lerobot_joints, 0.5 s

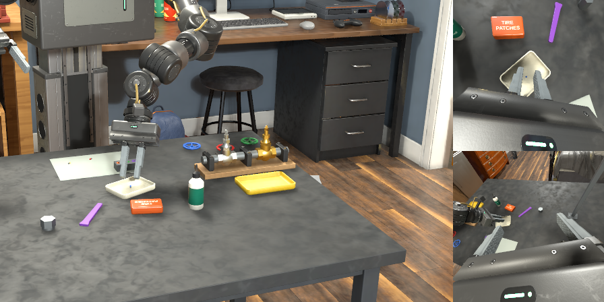R joints -3 87 14 143 -49 -29 -65, 477 -390 279, 84 19 -50, 25 -97 5, 110. L joints 71 -10 -82 54 -50 -30 -86, 644 -156 42, 43 -37 -82, -64 -77 0, 22. Torso joints 725. Camera 2138 -864 724, -78 51 -35, 54 84 3
{"right_j1.pos": -3.4, "right_j2.pos": 86.6, "right_j3.pos": 14.1, "right_j4.pos": 143.4, "right_j5.pos": -49.1, "right_j6.pos": -29.4, "right_j7.pos": -65.0, "right_grip.pos": 100, "left_j1.pos": 70.6, "left_j2.pos": -9.8, "left_j3.pos": -81.6, "left_j4.pos": 53.5, "left_j5.pos": -49.7, "left_j6.pos": -30.0, "left_j7.pos": -85.7, "left_grip.pos": 20, "t1.pos": 724.5}

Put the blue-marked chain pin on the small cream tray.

{"right_j1.pos": -3.4, "right_j2.pos": 86.5, "right_j3.pos": 14.1, "right_j4.pos": 143.3, "right_j5.pos": -49.2, "right_j6.pos": -29.4, "right_j7.pos": -65.0, "right_grip.pos": 100, "left_j1.pos": 74.8, "left_j2.pos": -6.3, "left_j3.pos": -76.4, "left_j4.pos": 65.2, "left_j5.pos": -61.6, "left_j6.pos": -33.7, "left_j7.pos": -75.8, "left_grip.pos": 20, "t1.pos": 724.5}
